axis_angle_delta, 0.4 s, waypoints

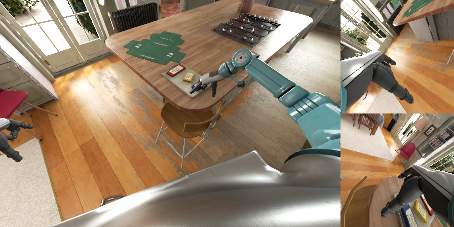R 478 -321 1013, 4 8 -100, 41 91 9, 72, tips 15 -12 123, 16 106 124, 6 44 75. L 408 395 1084, 0 0 -100, -100 0 0, 72, tips 15 12 123, 16 -106 124, 6 -44 75. Base. Head -18 55. Camera 102 -22 1474, 55 -18 -82, -31 -95 0

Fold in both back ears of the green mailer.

right position: 0.0 0.0 0.0; thumb: 0.0 0.0 0.0; index: 0.0 0.0 0.0; middle: 0.0 0.0 0.1
left position: 4.4 -11.4 -4.2; rotation: -0.28 0.04 -0.96 24.5; thumb: 0.0 0.0 0.0; index: 0.0 0.0 0.0; middle: 0.0 0.0 0.1
